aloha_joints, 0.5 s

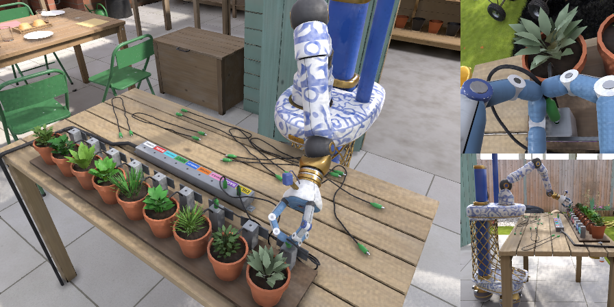R joints -14 49 17 107 26 -43 118, 669 253 127, 87 19 -46, -24 -67 -71, 1, tips 0 -3 133, 11 7 133, -9 5 131. Torso joints 560. Base. Camera 1145 458 736, -64 -49 -58, -60 80 -1
[-0.250, 0.852, 0.293, 1.875, 0.461, -0.746, 2.054, 0.01, 0.000, -0.003, 0.133, 0.011, 0.007, 0.133, -0.009, 0.005, 0.131, 0.560, 0.000, 0.000, 0.000]

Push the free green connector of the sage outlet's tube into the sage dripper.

[-0.308, 0.781, 0.207, 1.810, 0.705, -0.434, 1.869, 0.00, 0.000, 0.002, 0.130, 0.005, 0.003, 0.129, -0.006, 0.003, 0.129, 0.560, 0.000, 0.000, 0.000]
